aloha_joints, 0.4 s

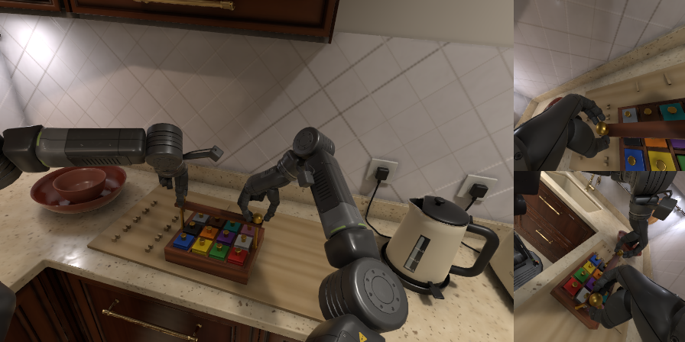R joints 99 23 -66 52 113 -99 -61, 557 -118 169, 0 0 -100, -17 99 0, 27, tips 15 25 125, 24 68 126, 7 68 125, -10 40 66, -21 39 59. L joints 121 21 -101 88 79 -92 91, 555 96 169, 0 0 -100, -89 -46 0, 27, tips 15 -26 124, 24 -68 125, 6 -67 125, -10 -40 66, -22 -39 59. Torso joints 276. Base. Camera 46 -227 588, 85 20 -49, 28 -96 8
[2.113, 0.374, -1.764, 1.529, 1.377, -1.598, 1.580, 0.28, 0.015, -0.026, 0.124, 0.024, -0.068, 0.125, 0.006, -0.067, 0.125, -0.010, -0.040, 0.066, -0.022, -0.039, 0.059, 1.721, 0.394, -1.144, 0.915, 1.965, -1.725, -1.069, 0.28, 0.015, 0.025, 0.125, 0.024, 0.068, 0.126, 0.007, 0.068, 0.125, -0.010, 0.040, 0.066, -0.021, 0.039, 0.059, 0.276, 0.000, 0.000, 0.000]

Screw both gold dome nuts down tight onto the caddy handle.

[2.113, 0.385, -1.759, 1.544, 1.370, -1.584, 1.560, 0.15, 0.015, -0.033, 0.124, 0.024, -0.060, 0.125, 0.006, -0.063, 0.125, -0.010, -0.040, 0.066, -0.021, -0.039, 0.059, 1.718, 0.404, -1.143, 0.933, 1.959, -1.709, -1.050, 0.04, 0.015, 0.032, 0.124, 0.024, 0.060, 0.126, 0.007, 0.062, 0.125, -0.010, 0.040, 0.066, -0.021, 0.040, 0.059, 0.276, 0.000, 0.000, 0.000]
